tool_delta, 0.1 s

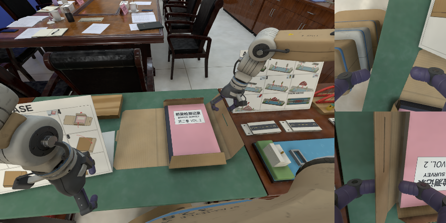R 241 483 426, -18 98 -2, -98 -18 -8, 23, tips 0 -22 130, 0 18 131. L -190 402 98, 2 100 0, -38 1 92, 52, tips 0 34 133, 0 -34 133. Base. Head -23 49. Camera 561, 0 75 66, 100 0 0

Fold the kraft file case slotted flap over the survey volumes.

R500495500499500500492t500504500i500495500 L500500500500500500501t500500500i500500500 B500500500
